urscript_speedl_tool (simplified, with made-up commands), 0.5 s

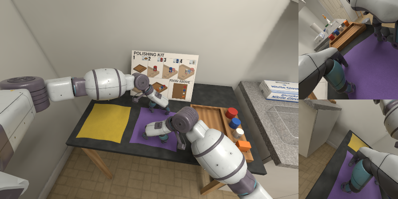R 28 663 336, 2 99 11, -98 -1 22, 44, tips 22 13 153, 22 102 154, 8 54 93. L 63 664 519, 2 100 9, -98 0 21, 44, tips 21 -13 153, 22 -101 155, 8 -54 93. Base. Head 14 47. Camera 684, 0 73 68, 100 0 0

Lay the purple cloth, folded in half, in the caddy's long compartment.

right: speedl(in_tool([0.001, 0.000, 0.011, 0.00, 0.00, 0.00]), a=5)
right: rq_move(159)
right: set_thumb([0.000, 0.000, 0.000])
right: set_index([-0.002, 0.000, 0.000])
right: set_middle([0.000, 0.000, 0.000])
left: speedl(in_tool([0.000, 0.002, 0.001, 0.00, 0.00, 0.00]), a=5)
left: rq_move(160)
left: set_thumb([0.000, 0.000, 0.000])
left: set_index([0.000, 0.000, 0.000])
left: set_middle([0.000, 0.000, 0.000])
set_base([0.000, 0.000, 0.000])
set_head([0.00, 0.00])
